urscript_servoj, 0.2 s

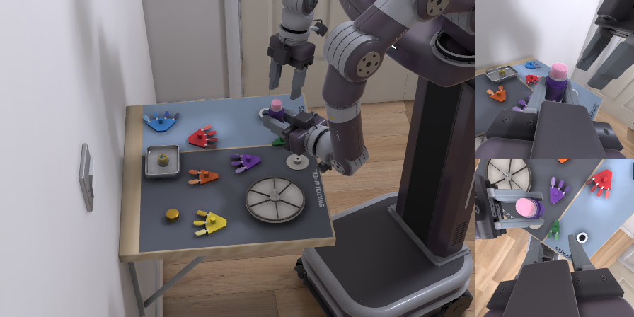R joints -25 5 60 106 -1 -5 2, 334 -60 162, 21 10 -97, 42 -91 0, 51. L joints 3 63 46 81 -76 -85 -10, 388 -9 135, 27 -95 -14, -96 -27 0, 33. Torso joints 826. Base. Camera 990 1103 1244, -30 -65 -70, -90 44 -3
servoj([-0.4380, 0.0937, 1.0458, 1.8508, -0.0230, -0.0892, 0.0323]) # right
rq_move(116) # right
servoj([0.0525, 1.0916, 0.8061, 1.4177, -1.3275, -1.4751, -0.1720]) # left
rq_move(165) # left
set_torso([0.826])
set_base([0.000, 0.000, 0.0000])

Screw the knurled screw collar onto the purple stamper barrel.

servoj([-0.3188, 0.2230, 1.0635, 1.7647, -0.0481, -0.0430, 0.0606]) # right
rq_move(255) # left
